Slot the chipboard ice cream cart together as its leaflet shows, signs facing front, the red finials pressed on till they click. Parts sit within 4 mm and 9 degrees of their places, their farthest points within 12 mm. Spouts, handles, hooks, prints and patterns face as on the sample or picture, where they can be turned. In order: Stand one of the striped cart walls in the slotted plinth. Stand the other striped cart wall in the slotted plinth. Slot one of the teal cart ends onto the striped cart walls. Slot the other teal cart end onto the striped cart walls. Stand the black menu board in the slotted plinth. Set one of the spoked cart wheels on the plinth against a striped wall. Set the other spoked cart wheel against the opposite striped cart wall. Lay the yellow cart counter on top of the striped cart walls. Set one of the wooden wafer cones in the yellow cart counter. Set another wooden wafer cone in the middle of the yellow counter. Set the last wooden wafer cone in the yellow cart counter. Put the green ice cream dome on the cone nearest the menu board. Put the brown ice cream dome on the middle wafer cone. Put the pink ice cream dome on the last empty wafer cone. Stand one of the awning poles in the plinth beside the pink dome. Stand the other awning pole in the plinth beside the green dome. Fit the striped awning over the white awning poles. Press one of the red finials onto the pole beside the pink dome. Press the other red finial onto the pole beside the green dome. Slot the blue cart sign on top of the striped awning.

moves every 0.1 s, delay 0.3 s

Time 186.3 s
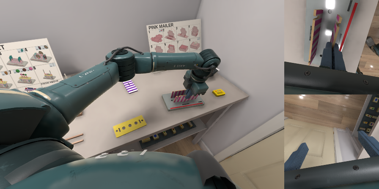C547 R606533261500600500426500567110e622508195 L553602348497600509521509403003e480545329 E526547

L499507501
L499507501
L499507501
hold
hold
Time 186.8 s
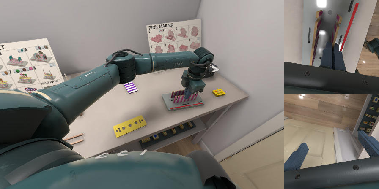C547 R606533261500600500426500567110e622508195 L552604349499600499521499402003e481547328 E526547

L500504501
L500501501500499501513
hold
L499501500501500500500
L500499500
L500497500
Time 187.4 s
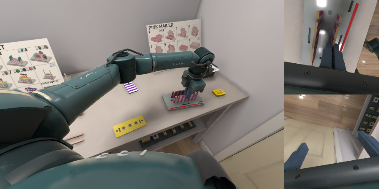C547 R606533261500600500426500567110e622508195 L552604349499600499521499402008e481547328 E526547

L500485500
L497473500500499500510
L488469498500497500500
L478475495499494500500
L469486494499489500500
